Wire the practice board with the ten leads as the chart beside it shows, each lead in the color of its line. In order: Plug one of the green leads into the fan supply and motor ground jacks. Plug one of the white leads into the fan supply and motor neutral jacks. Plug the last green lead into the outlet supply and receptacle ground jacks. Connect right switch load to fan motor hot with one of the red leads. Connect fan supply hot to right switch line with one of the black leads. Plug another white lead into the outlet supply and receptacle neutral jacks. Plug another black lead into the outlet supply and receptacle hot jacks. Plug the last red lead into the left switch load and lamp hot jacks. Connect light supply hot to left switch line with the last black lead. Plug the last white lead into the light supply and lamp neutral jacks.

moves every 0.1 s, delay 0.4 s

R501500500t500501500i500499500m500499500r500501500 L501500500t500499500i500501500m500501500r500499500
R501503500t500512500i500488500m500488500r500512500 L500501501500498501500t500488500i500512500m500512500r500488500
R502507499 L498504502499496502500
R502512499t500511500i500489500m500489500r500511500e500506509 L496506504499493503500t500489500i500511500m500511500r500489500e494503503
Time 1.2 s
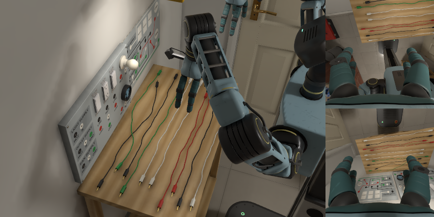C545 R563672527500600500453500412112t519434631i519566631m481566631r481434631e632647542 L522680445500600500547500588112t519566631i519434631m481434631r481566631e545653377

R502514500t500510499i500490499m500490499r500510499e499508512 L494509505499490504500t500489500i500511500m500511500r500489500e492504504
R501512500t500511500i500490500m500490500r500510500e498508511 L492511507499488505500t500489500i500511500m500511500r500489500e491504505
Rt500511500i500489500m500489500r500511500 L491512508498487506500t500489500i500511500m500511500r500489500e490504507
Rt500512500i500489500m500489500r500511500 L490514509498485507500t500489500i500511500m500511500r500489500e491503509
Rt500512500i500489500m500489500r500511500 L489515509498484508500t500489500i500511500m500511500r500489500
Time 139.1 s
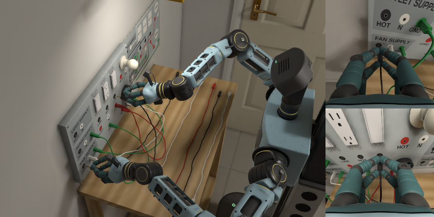C545 R469732498413541528534509593000t519495632i519507632m481510632r481492632e570702537 L445756432420545540537483591000t519505632i519494633m481494632r481511633e545734356

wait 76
R500501501 L499499501
R498502501 L496499501
R496502502 L494499501
R496501502 L494499502
R495500503 L495499503
R495500503 L495499503
R495499503 L494500503
R495499503 L493500503e494493506
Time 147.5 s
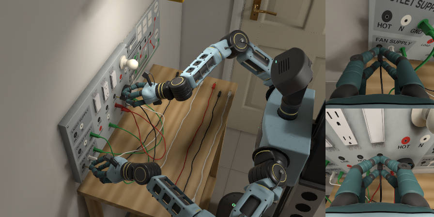C545 R468733498413541528534509593000t519495632i519507632m481510632r481492632e570703537 L443756432420545541537483591000t519505632i519494633m481494632r481511633e543733357

R495499503 L493501502
R495500503 L493500502
R494500504 L493501502
R493501504 L493501503
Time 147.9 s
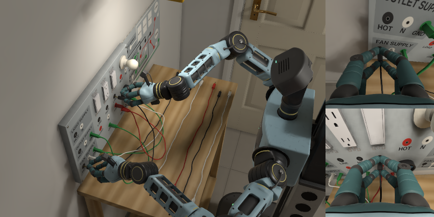C545 R466733499413541528534509593000t519495632i519507632m481510632r481492632e569704536 L441757433420545541537483591000t519505632i519494633m481494632r481511633e542732359

hold
hold
hold
L498499502500500501500
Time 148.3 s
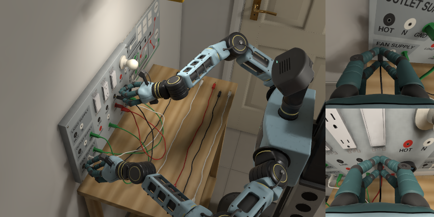C545 R465733499413541528534509593000t519495632i519507632m481509632r481492632e568705536 L439757433420545540537483591000t519505632i519494633m481494632r481511632e540731360

hold
hold
hold
L498500502
hold
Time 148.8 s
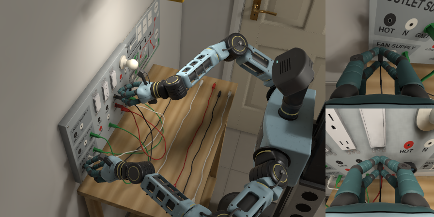C545 R464733499413541528534509593000t519495632i519507632m481509632r481492632e568705536 L439757433420545541537483591000t519505632i519494633m481494632r481510632e540730360

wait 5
R495500504 L495500503
R492501506 L491501505
R489502507 L489502506
R487504508 L487504506
R486505508 L486505506
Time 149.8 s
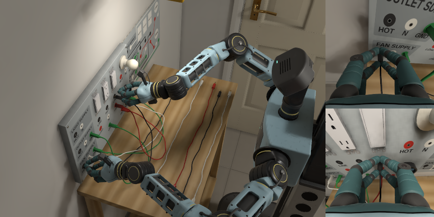C545 R464733499413541528534509593000t519495632i519507632m481509632r481492632e568705535 L439757433420545541537483591000t519505632i519494633m481494632r481510632e540730361

R484506509 L485506507
R486506507 L486506506
hold
hold
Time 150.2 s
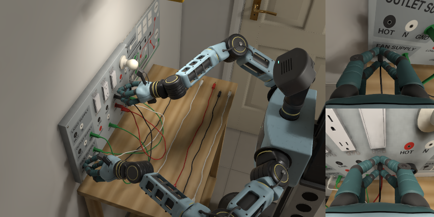C545 R463733500413541528534509594000t519495632i519507632m481509631r481491632e567707535 L437757434420545541537483591000t519505632i519494633m481494632r481511632e538730362

L487506506
hold
hold
hold
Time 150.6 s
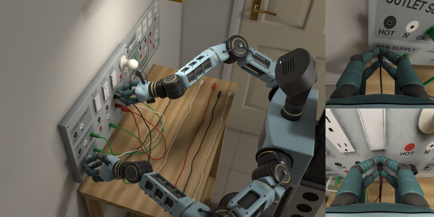C545 R462733500413541528534509594000t519495632i519507632m481509631r481492631e566708534 L437757434420545541537483591000t519505632i519494633m481495631r481511632e537729363

hold
hold
hold
hold
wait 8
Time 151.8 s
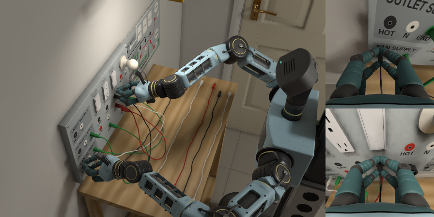C545 R462733500413541528534509594000t519495632i519507632m481509631r481492631e566708534 L437757434421545541537483591000t519505632i519494633m481494631r481511632e537729364

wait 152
R495503504 L494503503
R501500501 L500500501t500493497m500509497
R503499500t500502498i500496497m500495498r500505498 L502499500t500497498i500507496m500505498r500493498
R505499500t500495499i500504498m500502499r500498499e506491499 L504499500t500505498i500498497m500496499r500500498
R506499499t500490500i500509500m500506500r500493500e505493499 L505499500t500510499i500491498m500491500r500505499
R510500500i500509500m500507500r500492500 L508499498t500510499m500490499r500506499
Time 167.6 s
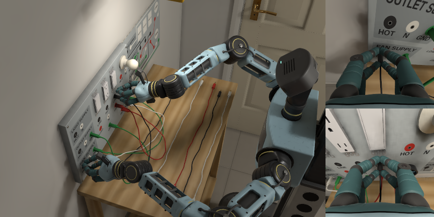C545 R462733500413541528534509594000t519495632i519507632m481509631r481492631e567707535 L437757434421545541537483591000t519505632i519494633m481494631r481511632e538729363

R521501502r500493500 L516494495i500492500m500491500r500506500
R533503508500501500500t500497500m500503500r500497500 L525489493500499500500m500496500r500503500
R540509517499506499500 L528487495500493500500r500501500
R542514527498513498500 L527488498499487499500
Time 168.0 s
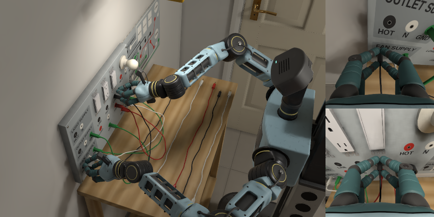C545 R463733500413541528535509593010t519487631i519513631m481513631r481487631e568705535 L438757434420545541537483591009t519513631i519488631m481488631r481514631e540731361

R541519534497519496500 L524490501498480499500
R539522538497523495500t500498500i500502500m500502500r500499500 L523492503498476499500t500502500i500498500m500499500r500501500
R537523540496525495500 L523495505498474499500
R537523540496526495500 L524497505498473500500
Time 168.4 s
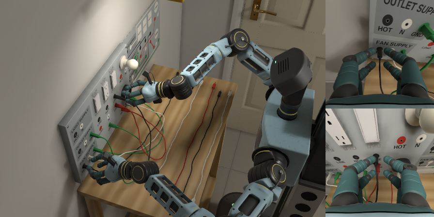C545 R474735504415541532539509592016t519484631i519516631m481516631r481483631e573701541 L445754431418545536532483593016t519516631i519484631m481483631r481517631e544733357

R537523541496526495500 L526500507498473500500m500499500r500501500
R537523542497526495500e503501507 L528502508497473499500
R537524543497527495500e503502508 L530505509497472499500
R537523543497527495500e502503509 L532507509497472499500
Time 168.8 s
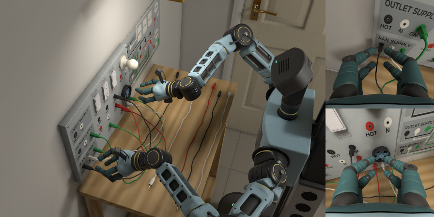C545 R484741514425546547557511581019t519482631i519517631m481518631r481482631e575700545 L451753432413547516510485598019t519518631i519483631m481483631r481517631e541730360

R538523543496526496500e502504512 L534510509497472499500
R538523543497526496500 L537513509496473499500
R539523543497526496500 L540516510496473498500
R540523544497526496500 L543519511496473498500e477487553
